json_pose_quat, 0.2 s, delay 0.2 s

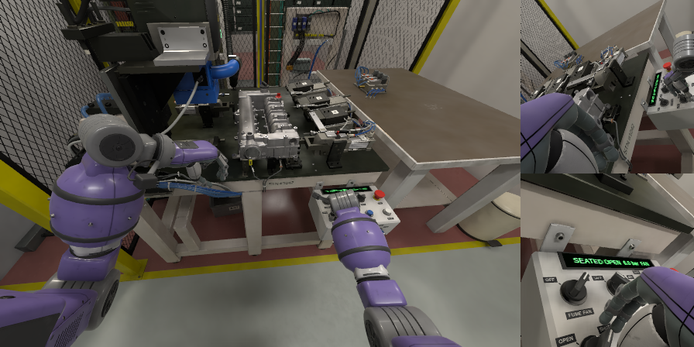R 519 -248 809, 0 0 -100, 82 -58 0, 47, tips 15 16 124, 24 79 125, 6 79 125, -10 40 66. L 395 157 1096, 13 -12 -98, -73 66 -18, 21, tips 15 -29 124, 23 -65 125, 6 -65 125, -10 -40 66. Base. Head 6 45. Camera 99 9 1426, 70 7 -71, 10 -99 0
{"right": {"position": [0.519, -0.248, 0.809], "rotation": [0.001, 0.888, 0.460, 0.000], "gripper": 0.047, "thumb": [0.015, 0.016, 0.124], "index": [0.024, 0.079, 0.125], "middle": [0.006, 0.079, 0.125], "ring": [-0.010, 0.040, 0.066]}, "left": {"position": [0.395, 0.157, 1.096], "rotation": [0.034, -0.405, 0.910, -0.081], "gripper": 0.021, "thumb": [0.015, -0.029, 0.124], "index": [0.023, -0.065, 0.125], "middle": [0.006, -0.065, 0.125], "ring": [-0.010, -0.040, 0.066]}, "base": [0.000, 0.000, 0.000], "head": [0.105, 0.784]}

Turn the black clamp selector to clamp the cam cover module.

{"right": {"position": [0.513, -0.250, 0.848], "thumb": [0.015, 0.016, 0.125], "index": [0.023, 0.078, 0.125], "middle": [0.006, 0.078, 0.125], "ring": [-0.010, 0.040, 0.065]}, "left": {"position": [0.396, 0.157, 1.095], "thumb": [0.016, -0.028, 0.124], "index": [0.023, -0.064, 0.125], "ring": [-0.010, -0.040, 0.065]}}
